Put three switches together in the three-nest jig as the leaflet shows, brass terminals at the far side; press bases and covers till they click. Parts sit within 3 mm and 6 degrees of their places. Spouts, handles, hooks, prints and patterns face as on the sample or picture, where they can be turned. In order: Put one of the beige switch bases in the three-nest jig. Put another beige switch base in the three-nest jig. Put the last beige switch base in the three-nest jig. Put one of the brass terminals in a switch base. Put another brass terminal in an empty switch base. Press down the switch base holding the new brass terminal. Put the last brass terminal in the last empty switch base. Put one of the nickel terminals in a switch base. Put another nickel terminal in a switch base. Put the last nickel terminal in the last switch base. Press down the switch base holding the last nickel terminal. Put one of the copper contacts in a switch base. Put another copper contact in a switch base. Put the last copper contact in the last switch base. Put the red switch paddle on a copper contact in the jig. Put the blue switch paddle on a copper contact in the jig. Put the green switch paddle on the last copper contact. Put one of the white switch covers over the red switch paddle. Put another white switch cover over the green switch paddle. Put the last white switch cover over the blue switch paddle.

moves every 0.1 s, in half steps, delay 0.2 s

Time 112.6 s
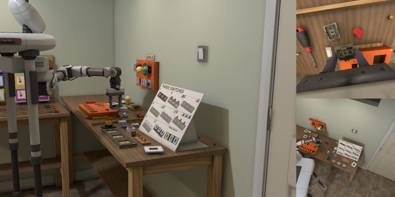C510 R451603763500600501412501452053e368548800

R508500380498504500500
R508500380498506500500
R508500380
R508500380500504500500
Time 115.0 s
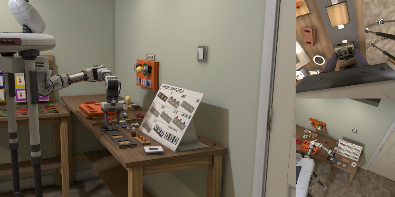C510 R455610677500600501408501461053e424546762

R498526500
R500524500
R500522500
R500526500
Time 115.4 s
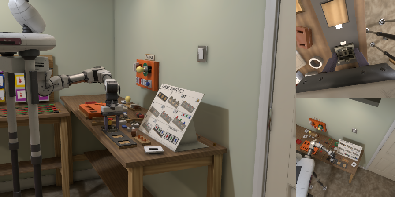C510 R454616677500600501408501461053e424548762

R500532500
R500534500
R500530500
R500518500
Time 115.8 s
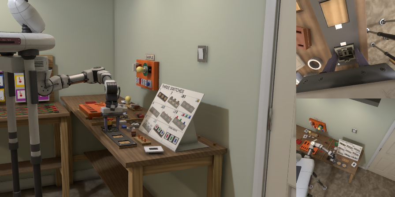C510 R454617677501600501408501461053e424548762

R500504500
R500502500
hold
R500500500
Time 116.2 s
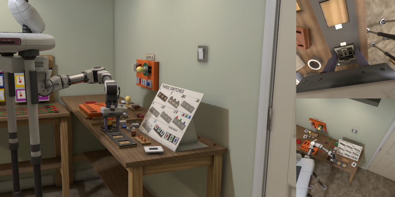C510 R454617677501600501408501461053e424548762

hold
hold
R500500500500500502510
hold
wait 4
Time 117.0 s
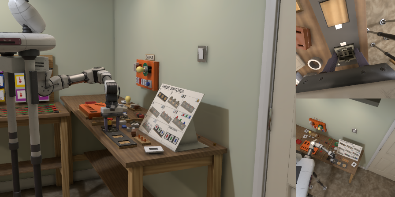C510 R454617677501600501408501461063e424548762

R500490500
R500470502
R503450520500498500500
R506438550
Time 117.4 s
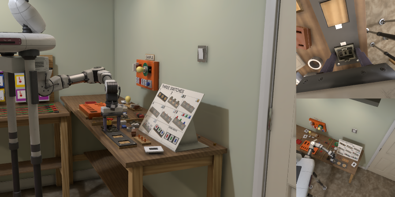C510 R454613677500600501408500461063e424547762

R509448580500496500500
R513470602500494500500
R514490615500492500500
R516498617500492500500
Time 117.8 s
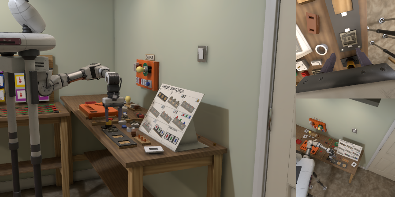C510 R456604691500600501409501459063e415542772

R514502617500494502500e434514558
R514502617500494502500e436514550
R514500617500492500500e439514544
R516500615502492500500e441506538
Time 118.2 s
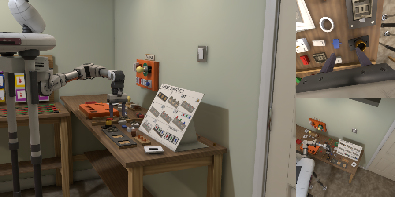C510 R460604715500600500411500454063e401545785

R516500615502494500500e445506532
R514502617502494500500
R514502615500494500500
R515504609500494500500
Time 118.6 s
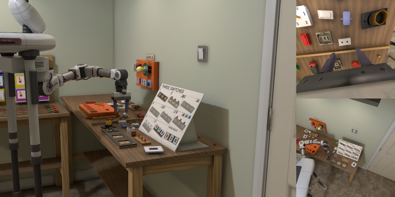C510 R463604739500600501413500450063e390546792

R511506590
R508510564
R505510536
R504506514
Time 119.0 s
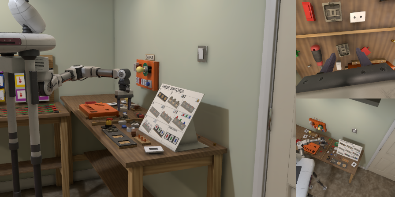C510 R466605758500600500415500448063e384548795

hold
R500500500
hold
hold
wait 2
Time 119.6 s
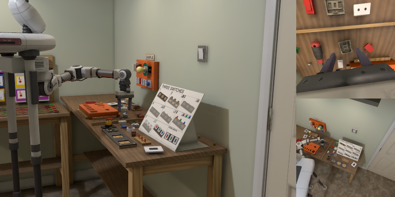C510 R466606759500600501415500448063e383548795

hold
hold
R500500498
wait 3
R500512500500498500494
R500526502
R498536502500500500500
R498536500
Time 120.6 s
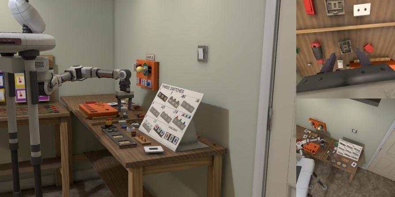C510 R466608759500600501415500447063e383550795

R500538500
R500538500
R500534500
R500524498
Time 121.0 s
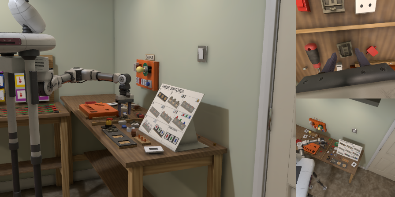C510 R466615759500600501415500447057e383553796

R500514498
hold
hold
hold
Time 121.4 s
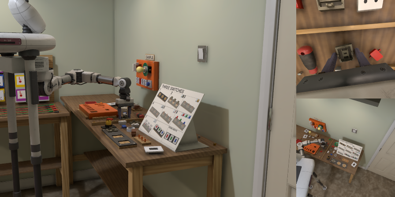C510 R466619759500600501415500447057e384555796

hold
R500500500500500500481
hold
hold
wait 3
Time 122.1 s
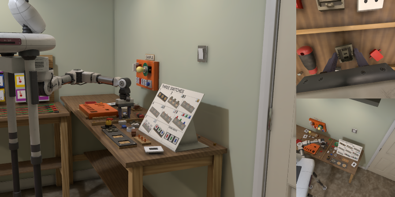C510 R466619759500600501415500447047e384555796

R500490500
R500470500500498500500
R500448490500492498500
R501432470500484500500
R500434442500474500500
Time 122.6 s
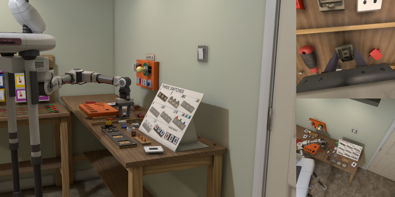C510 R466616759500600501416500446047e383552796

R501454414500468500500
R501478396500464500500
R501494390500462500500
R502498388498458500500
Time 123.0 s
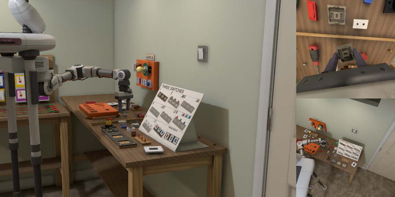C510 R466604746501600501427501432047e390545792

R500500388498456500500
R499500390500454500500
R499500390500454500500
R501500390498452500500e562490450
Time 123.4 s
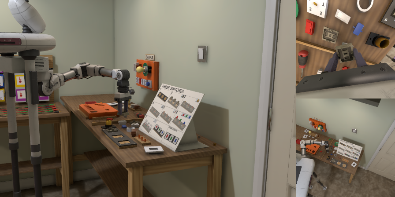C510 R466604723500600500450501413047e401542784

R501500390498452500500e564494444
R501500390500452500500
R502500388500454500500
R500500388500456500500
